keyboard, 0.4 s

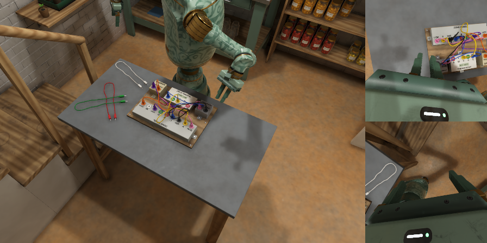R -417 997 1500, -20 98 -7, -33 0 94, 110. L 179 955 817, -39 86 -33, -64 0 77, 20. Base. Camera 1195, 0 81 58, 100 0 0

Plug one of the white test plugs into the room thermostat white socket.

B -56 55 11.0
